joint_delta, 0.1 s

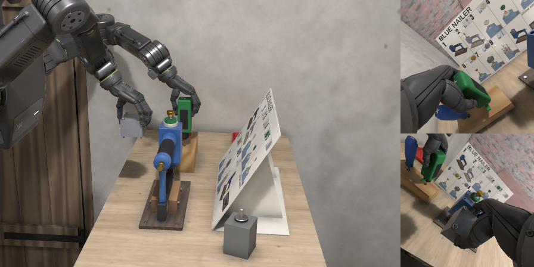R joints 136 0 -114 119 85 -65 118, 392 74 1009, 0 -1 -100, 100 0 0, 54, tips 13 7 105, 18 74 105, 3 74 105, -11 74 102, -23 70 92. L joints 120 66 -121 120 67 -59 62, 515 263 981, 0 -3 -100, -100 -1 0, 36, tips 11 -18 104, 18 -66 105, 3 -66 106, -10 -57 102, -23 -60 92. Torso joints 676. Base. Camera 661 -1251 1463, -6 94 -34, 100 7 2

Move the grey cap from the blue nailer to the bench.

R387463458520364473608485t501527495i500484499m500491499r500495500l500500500 L501500501501501499500485t505463484i499525493m500515496r500500500l500500500 B500500500
